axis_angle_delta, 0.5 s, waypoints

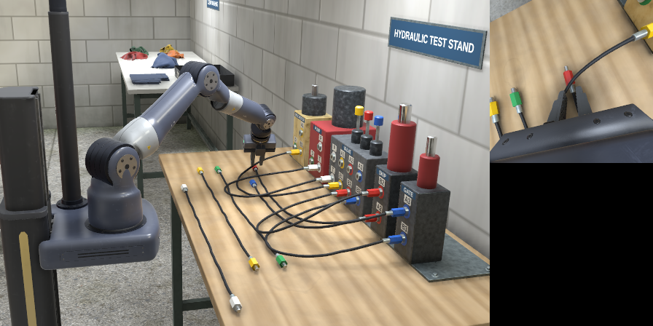R 575 462 47, 6 50 -87, 99 -11 0, 20. Base. Camera 50 -1508 694, 23 93 -30, 97 -23 2

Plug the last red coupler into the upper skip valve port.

position: -0.1 -1.4 -3.2; rotation: -0.17 -0.64 0.75 0.6; gripper: 3.1
base: 0.0 0.0 0.0
